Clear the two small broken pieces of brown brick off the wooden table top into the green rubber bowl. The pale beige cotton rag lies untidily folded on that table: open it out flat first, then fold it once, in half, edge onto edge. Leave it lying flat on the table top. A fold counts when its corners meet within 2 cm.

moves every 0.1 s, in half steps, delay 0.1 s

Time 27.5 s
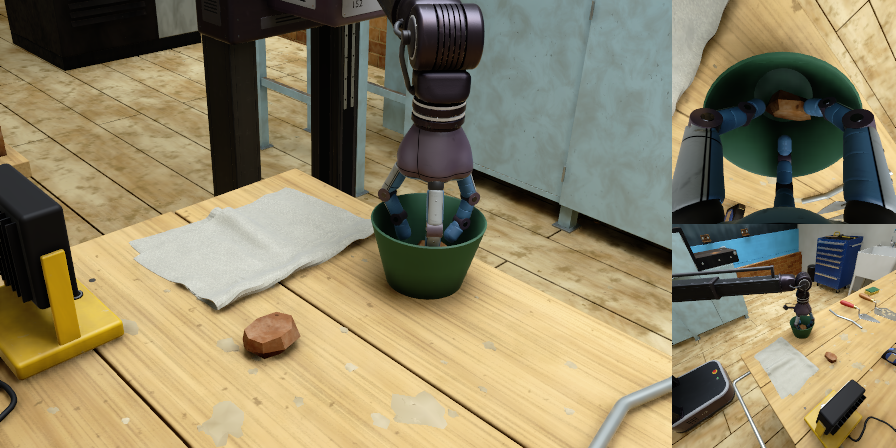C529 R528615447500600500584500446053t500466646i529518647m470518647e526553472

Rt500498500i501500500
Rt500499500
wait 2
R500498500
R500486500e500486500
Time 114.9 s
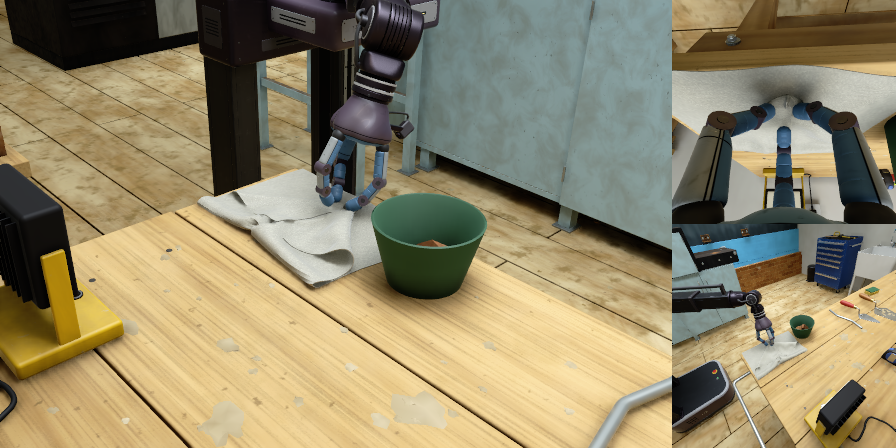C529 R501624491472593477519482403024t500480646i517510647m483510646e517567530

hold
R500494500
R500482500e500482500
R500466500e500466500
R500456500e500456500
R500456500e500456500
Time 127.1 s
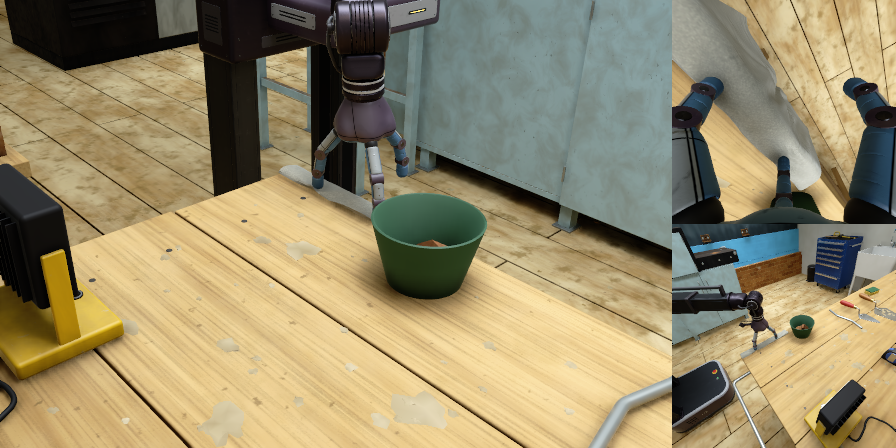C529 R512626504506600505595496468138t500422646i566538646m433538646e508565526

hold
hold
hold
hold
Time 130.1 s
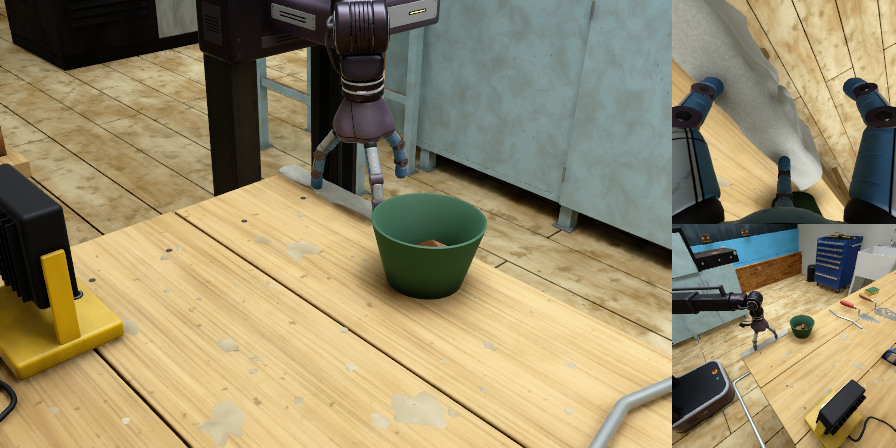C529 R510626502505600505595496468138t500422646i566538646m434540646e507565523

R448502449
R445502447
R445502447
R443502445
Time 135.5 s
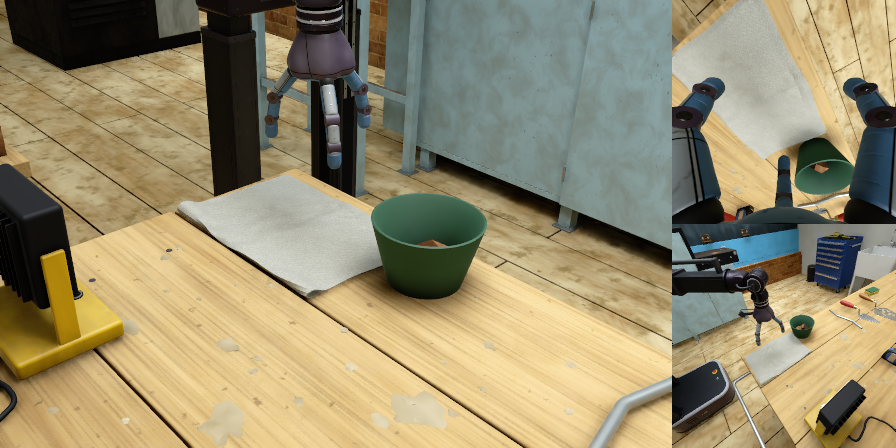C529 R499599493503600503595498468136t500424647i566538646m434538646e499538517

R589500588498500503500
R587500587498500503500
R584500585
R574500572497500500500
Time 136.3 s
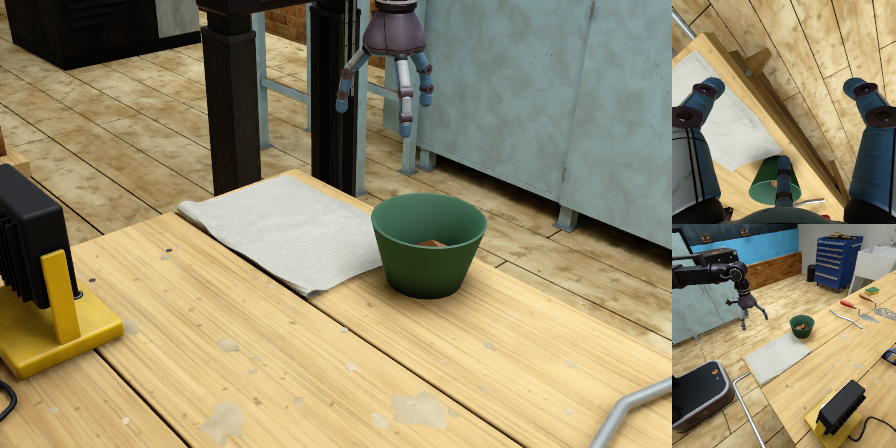C529 R521599515500600500595500468136t500424647i566538646m434538646e519538540

hold
hold
hold
hold
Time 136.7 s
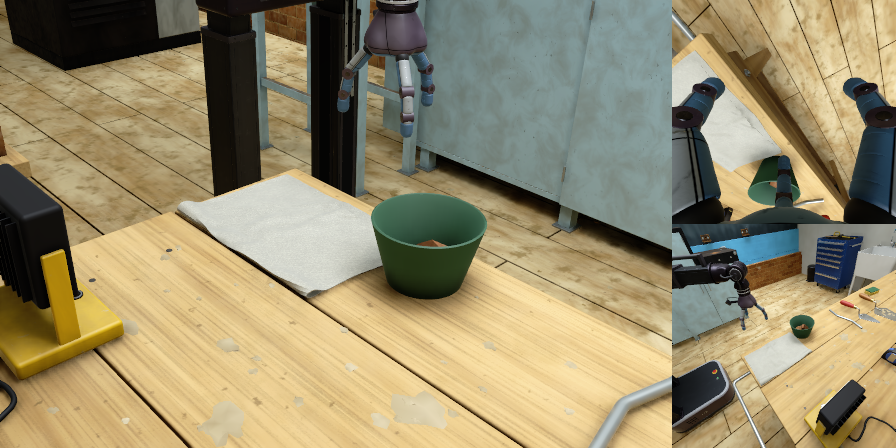C529 R521599515500600500595500468136t500424647i566538646m434538646e519538540

hold
hold
hold
hold
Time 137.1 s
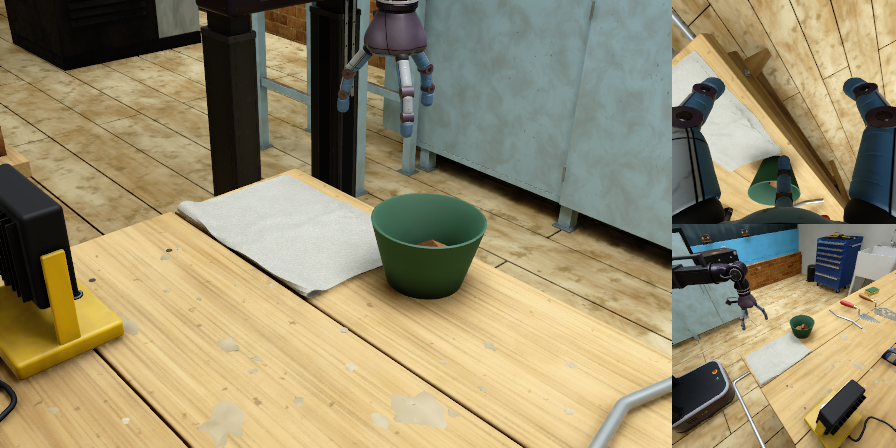C529 R521599515500600500595500468136t500424647i566538646m434538646e519538540

done
